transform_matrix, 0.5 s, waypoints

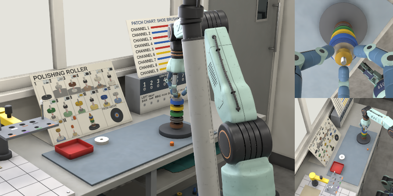R 490 -245 984, -1 0 -100, -100 -3 1, 34, tips 0 -25 146, 22 13 146, -22 12 146. Base. Camera -673 877 1457, 74 -61 -29, -64 -77 0
matrix: 0.034 -0.999 -0.009 0.490 -0.999 -0.034 -0.002 -0.245 0.002 0.009 -1.000 0.984; gripper: 0.034; thumb: 0.000 -0.025 0.146; index: 0.022 0.013 0.146; middle: -0.022 0.012 0.146
base: 0.000 0.000 0.000

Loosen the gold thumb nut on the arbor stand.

matrix: -0.162 -0.987 -0.009 0.490 -0.987 0.162 -0.002 -0.245 0.003 0.009 -1.000 0.984; gripper: 0.029; thumb: 0.000 -0.021 0.146; index: 0.018 0.011 0.146; middle: -0.018 0.010 0.146
